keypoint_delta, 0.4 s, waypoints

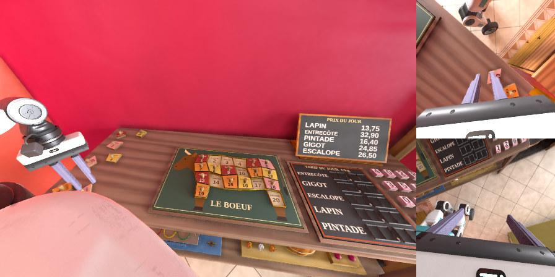R 465 200 -96, 0 100 0, 81 0 -59, 128. L -415 408 282, 7 100 -7, -75 1 -66, 28. Base. Head 36 38. Camera 469, 0 62 79, 100 0 0

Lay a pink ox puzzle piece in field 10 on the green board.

R500500500 L472509495498499500497500501 B500500500 E499500
